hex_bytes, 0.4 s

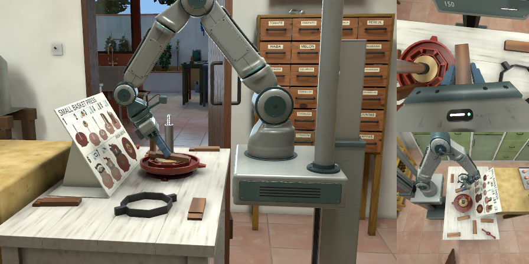R -104 344 1319, 54 84 6, 11 0 -99, 37. Base. Camera 456, 0 21 98, 100 0 0

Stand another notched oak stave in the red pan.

AAE61D64C91D52E5E9C1D800800800
